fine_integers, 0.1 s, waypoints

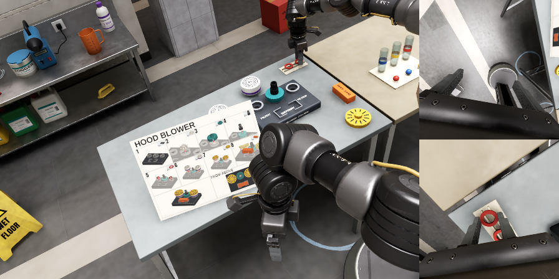R 514 -680 26, 0 0 -100, -34 94 0, 38. L 480 365 319, 0 0 -100, 0 -100 0, 110. Base. Camera 390 792 1100, 29 -64 -71, -96 -22 -19
51441,-68043,2597,-5465,30926,11,3754,48014,36527,31852,31415,3,0,11000,0,0,0

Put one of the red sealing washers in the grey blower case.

51584,-64770,6218,-5458,30924,-14,3188,48011,36552,31842,31414,5,4,11000,1,0,-1
